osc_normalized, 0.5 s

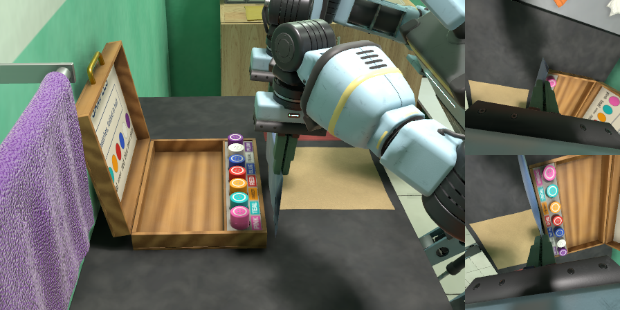R 522 53 205, 11 -1 -99, 99 -1 11, 2. L 524 237 203, 10 -1 -99, 99 1 10, 2. Base. Camera 623 975 680, -2 -85 -53, -100 2 0

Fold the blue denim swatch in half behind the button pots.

[0.295, -0.272, 0.001, 0.000, -0.192, 0.002, 0.92, 0.302, -0.269, 0.003, -0.002, -0.190, 0.001, 0.93, 0.000, 0.000, 0.000]
